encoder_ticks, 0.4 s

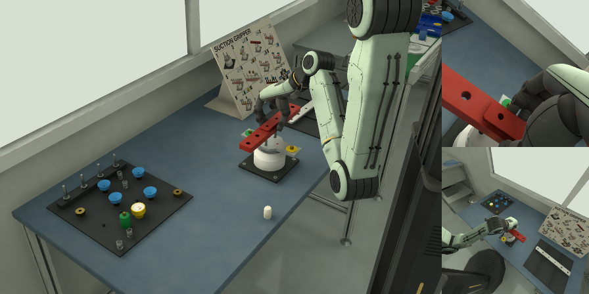R joints 67 -9 135 24 -96 -34, 305 -288 164, 0 -1 -100, 91 -42 0, 38, tips 20 29 148, 30 85 150, 8 85 149, -14 51 67. Torso joints 737. Base. Camera 202 921 916, 18 -80 -57, -98 -21 -1
2812,1946,3585,2318,956,1662,38,20,29,148,30,85,150,8,85,149,-14,51,67,737,0,0,2048

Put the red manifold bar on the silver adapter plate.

2813,1943,3581,2319,963,1658,23,23,64,136,28,66,145,7,67,143,-14,51,67,737,0,0,2048
